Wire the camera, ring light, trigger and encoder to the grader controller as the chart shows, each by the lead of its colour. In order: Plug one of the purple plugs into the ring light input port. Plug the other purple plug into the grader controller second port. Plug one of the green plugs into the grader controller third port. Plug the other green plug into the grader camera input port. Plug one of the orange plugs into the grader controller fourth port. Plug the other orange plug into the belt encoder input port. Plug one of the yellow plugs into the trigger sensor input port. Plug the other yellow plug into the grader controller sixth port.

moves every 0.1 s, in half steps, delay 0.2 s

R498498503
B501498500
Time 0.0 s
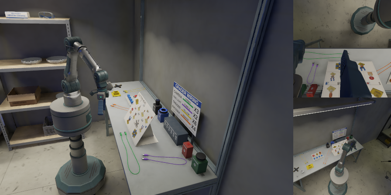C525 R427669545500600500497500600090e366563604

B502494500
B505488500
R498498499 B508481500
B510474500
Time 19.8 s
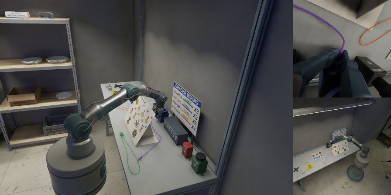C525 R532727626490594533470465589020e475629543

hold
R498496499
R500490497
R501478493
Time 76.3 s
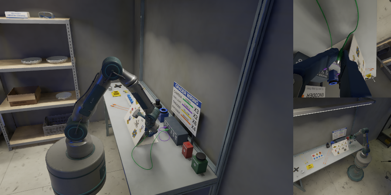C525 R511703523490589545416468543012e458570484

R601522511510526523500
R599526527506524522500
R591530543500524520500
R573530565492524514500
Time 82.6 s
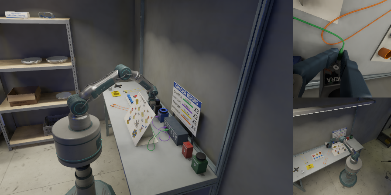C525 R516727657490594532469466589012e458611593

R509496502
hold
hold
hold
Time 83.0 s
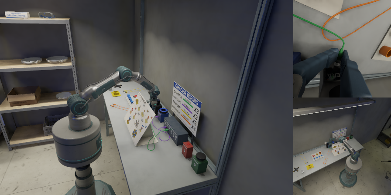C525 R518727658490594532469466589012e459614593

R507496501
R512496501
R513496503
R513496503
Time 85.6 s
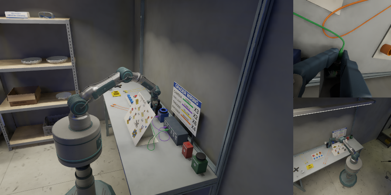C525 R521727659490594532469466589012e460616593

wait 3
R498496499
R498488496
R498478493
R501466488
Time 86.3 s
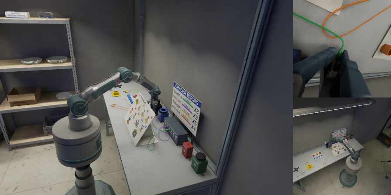C525 R520727659490594532469466589018e460616593

R502458484502500501503
R502452481
R500454480
R498466486
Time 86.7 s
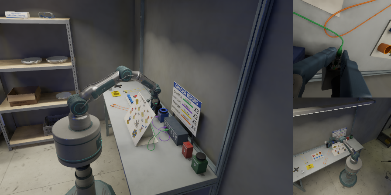C525 R521721657490594533469466589018e459612592

R498484493
hold
hold
hold
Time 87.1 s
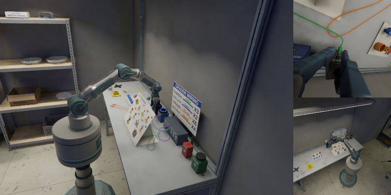C525 R521715655489594533469466589021e458608589

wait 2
R497494498
R498486496501494496500
R498480496500490490500
R494482501501486488500
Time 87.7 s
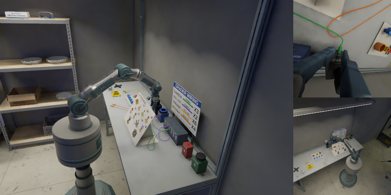C525 R521715655489594533469466589021e458608589

R488490509500482487500
R484496518501480486500
R477502523501478486500
R472504529501478486500
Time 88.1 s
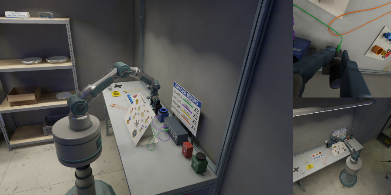C525 R520712656494595532456469584021e456604590

R470504532500476484500
R464506536499474482500
R460506538499472482500
R455506541499468482500
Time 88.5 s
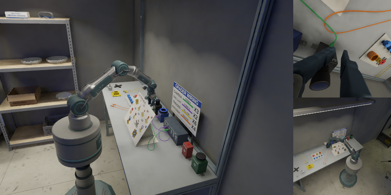C525 R515714663499595532439474575021e452603593

R452506541498466480500
R446506539496466482500
R442504536495466483500
R441500533495464483500
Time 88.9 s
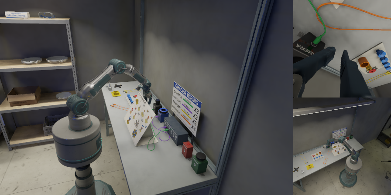C525 R506716672505595530421485559021e446601598

R439500529494464485500
R438500527494464488500
R435500525494464488500
R433498524493462489500
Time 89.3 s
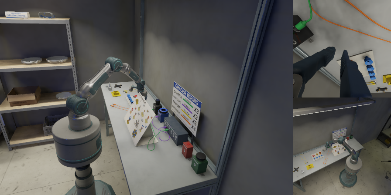C525 R494717679508596528407497537021e439598603

R433498521492462491500
R433498521491462493500
R433498521491462493500
R431498520489464494500
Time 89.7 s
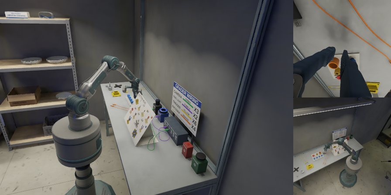C525 R481718684508596525401506511021e432597607

R431500517488464496500
R432500515487462497500
R432502515486462499500
R434500517486464502500
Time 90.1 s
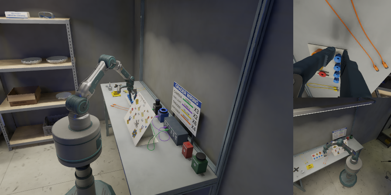C525 R467718689506598519402510483021e425596611

R434500517486464504500
R435500515486464504500
R436502513485464506500
R436502513484464508500
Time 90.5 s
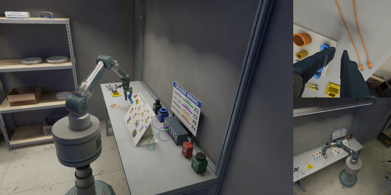C525 R453719692501599510410505457021e419598616

R439502513483464509500
R437504512484466510500
R439502513484466513500
R439502513484468513500
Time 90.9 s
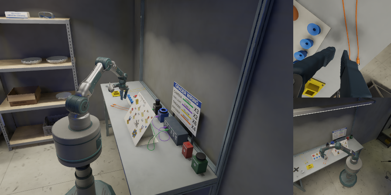C525 R441720696495600498424494435021e415603622

R442502513483468515500
R443504511482468516500
R448508508484470518500
R456520501489478514500
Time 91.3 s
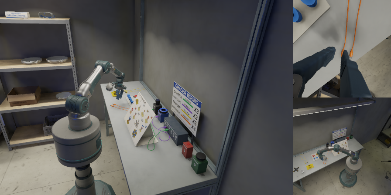C525 R429721699487598484443479421021e411612628

R465528496493486509500
R478520493496492505500
R490508497
hold
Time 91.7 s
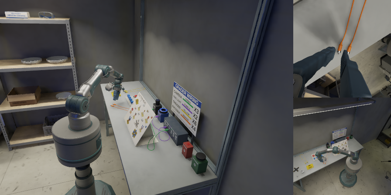C525 R420725700481595473458468415021e409623634

hold
R498498496
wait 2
R503518490499500502500
R508538483
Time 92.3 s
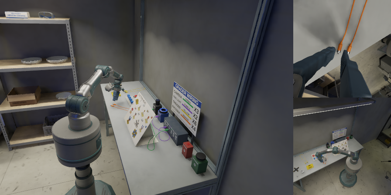C525 R420726700481595473458468415021e409624634

R505542481
R497528488
R492520491
R492518491501500498495
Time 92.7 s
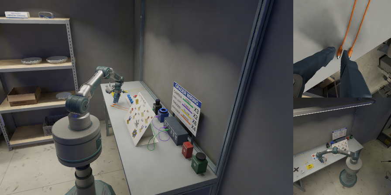C525 R421732697480594472459467415021e410626635

R495516493
R497512495
R498508496
R498506496
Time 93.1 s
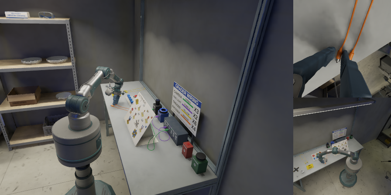C525 R420737696481594473458467415016e410627635

hold
R498504496499500502485
hold
hold
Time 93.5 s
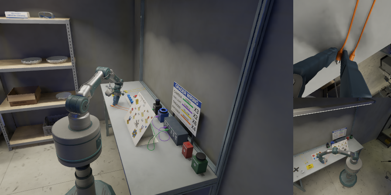C525 R420738696481595474458468415015e410628635

hold
hold
hold
hold
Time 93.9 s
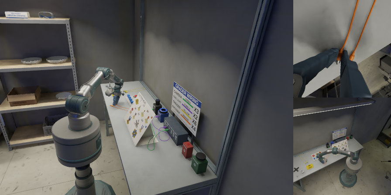C525 R420738696481594473459467415012e410628635

hold
R498500496
R498482496502504497500
R501460496507506495500
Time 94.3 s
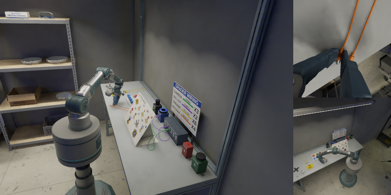C525 R420738696481594473459467415012e410628635

R508440496513512490500
R519434495517520485500
R536432490518524484500
R551432484518528484500
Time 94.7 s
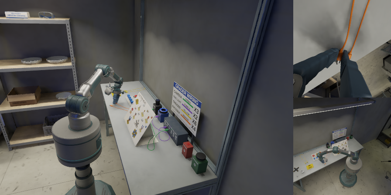C525 R421732696483596478453472416012e409619632

R567434476517530485500
R578438472516532487500
R589444468513534490500
R594452464509534492500
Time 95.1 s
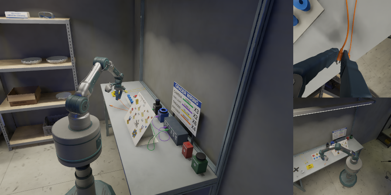C525 R431719693492599493435489425012e411602622

R601462462505534494500
R602470463505534494500
R604480462502534497500
R602484461501536498500
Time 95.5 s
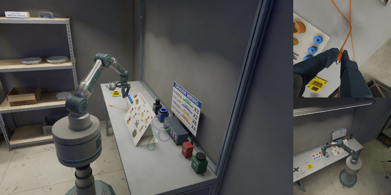C525 R451709686497600502418499442012e417593613

R603492459500538500500
R602498458497538500500
R599504455496538499500
R593508453496538499500
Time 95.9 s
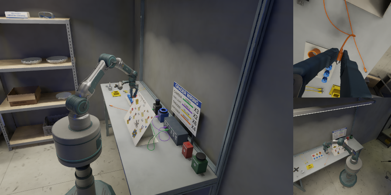C525 R473706678498600504406500465012e427594608

R582512447496538499500
R576512442496538499500
R568512439496538499500
R562512437496538499500
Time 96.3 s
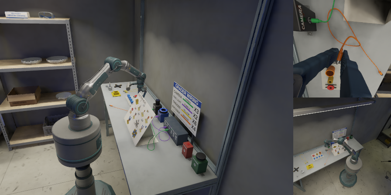C525 R492708669498600501400498492012e438599605

R554512431496538499500
R551512428496538499500
R548510426496538499500
R546510422494538498500
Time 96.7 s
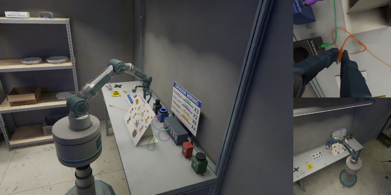C525 R506712656498600499402498520012e446602600

R543506417495538496500
R542504414497538498500
R540504407498538499500
R541504400498536499500
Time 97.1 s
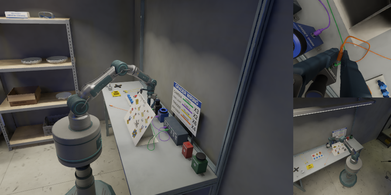C525 R516714640498600496412500547012e451602593

R539502396498534499500
R537502394500534497500
R534502392501530498500
R534500392504528498500
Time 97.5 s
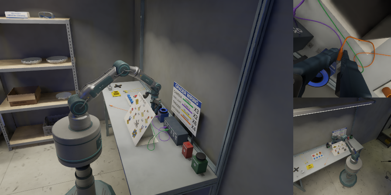C525 R525716620497600496427501568012e456600583

R534502392504524498500
R534504392504524498500
R534504392507522498500
R536504393508522499500
